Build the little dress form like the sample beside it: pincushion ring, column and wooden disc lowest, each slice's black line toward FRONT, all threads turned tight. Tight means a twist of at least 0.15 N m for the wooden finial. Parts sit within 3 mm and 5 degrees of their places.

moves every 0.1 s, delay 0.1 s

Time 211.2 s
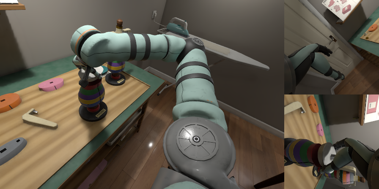C542 R466577356524585547412498547069t513498605i517581606m504579606e546538350 L384518196487599511577517438074t513504604i518417605m504417606e425527123 E443534

R501506499
hold
hold
Rt501506501i500497501m500496500
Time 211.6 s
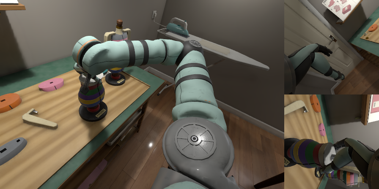C542 R466581356524585547412498547069t512498605i517581606m504579606e546540350 L384518196487599511577517438074t513504604i518417605m504417606e425527123 E443534

R500498499t501500500i500499500m500499500
Rt500499500i500501500m500501500
Rt500499500m500502500
R501497499t500499501i500502500m500503500
R501496499t501498500i500501500m500503500
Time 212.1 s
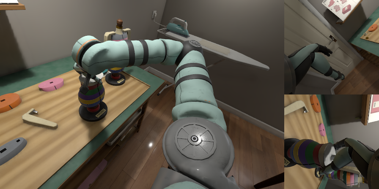C542 R466581356524585547412498547074t512495604i517584606m504581606e546540350 L384518196487599511577517438074t513504604i518417605m504417606e426527123 E443534

R499490495t501498500i500502499m500503500
R497483491
R495477488t500499500m500504500
R494475486t500499500
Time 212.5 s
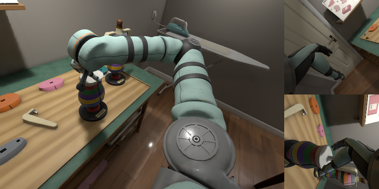C542 R465577354524585547412498547079t512493604i517585605m504583606e545539350 L384518196487599511577517438074t513504604i518417605m504417606e425527123 E443534

R496479488i501501500m500503499
R497485492t500499500
R499492496
hold
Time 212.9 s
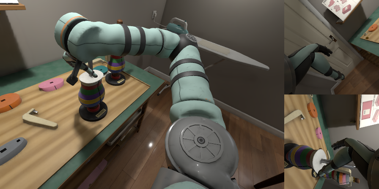C542 R462568349524585548412498547081t512492604i518587605m504587605e540536350 L384518196487599511577517438074t513504604i518417605m504417606e426527123 E443534

hold
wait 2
R500489498
R498478496
R493468494
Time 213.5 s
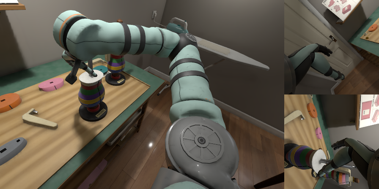C542 R462566349524585547412498547081t512492604i518587605m504587605e539535350 L384518196487599511577517438074t513504604i518417605m504417606e426527123 E443534

R489460491498500502500
R490452490493499507500
R494448491488499512500
R504450495484499515500
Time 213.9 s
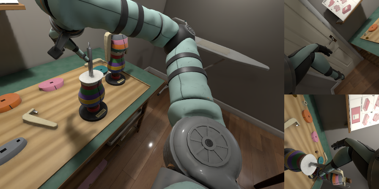C542 R458550345520588543412497547081t512492604i518587605m504587605e535529349 L384518196487599511577517438074t513504604i518417605m504417606e426527123 E443534

R514454498483498517500
R526459501483498517500
R535464505485498515500
R542471507489498511500
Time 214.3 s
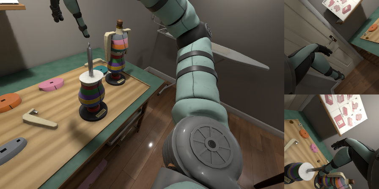C542 R462530343496598520413487547081t512492604i518587605m504587605e546526347 L384518196487599511577517438074t513504604i518417605m504417606e426527123 E443534

R544478508494498506500
R540485507497499503500
R533490506
R523492504
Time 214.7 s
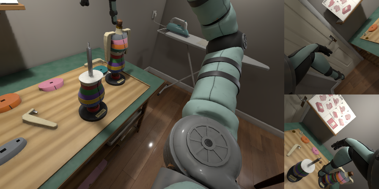C542 R477521346484598509413482546081t512492604i518587605m504587605e566525339 L384518196487599511577517438074t513504604i518417605m504417606e425527123 E443534

R514494503
R506496501
hold
hold
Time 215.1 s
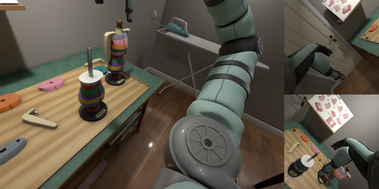C542 R486518348484598508413482546081t512492604i518587605m504587605e572524336 L384518196487599511577517438074t513504604i518417605m504417606e425527123 E443534

hold
hold
B499493504
B498482510
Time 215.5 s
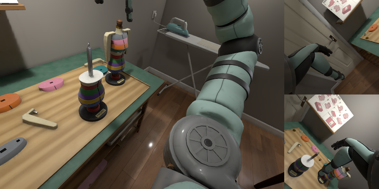C542 R486518348484598508413482546081t512492604i518587605m504587605e572524336 L384518196487599511577517438074t513504604i518417605m504417606e425527124 E443534

B497470517
R507501506 B497459523
B496450529
B495443533
